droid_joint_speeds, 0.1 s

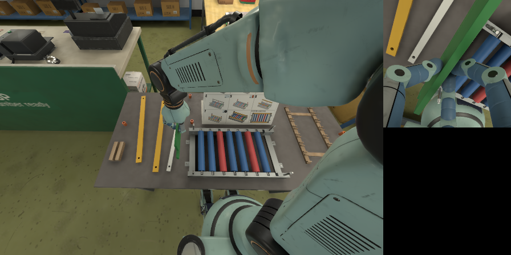R joints -42 7 112 -7 54 135, 303 271 192, 0 1 -100, 0 -100 -1, 9, tips 0 -14 147, 9 7 145, -8 8 145. Torso joints 264. Base. Head 1 60. Camera 40 211 645, 50 1 -87, 2 -100 0

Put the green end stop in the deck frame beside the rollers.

[0.52, -0.40, 0.44, 0.07, -0.09, -0.55, 1.00, 0.000, 0.000, 0.000, 0.000, 0.000, 0.000, 0.000, 0.000, 0.000, 0.000, 0.000, 0.000, 0.00, 0.00, 0.00]
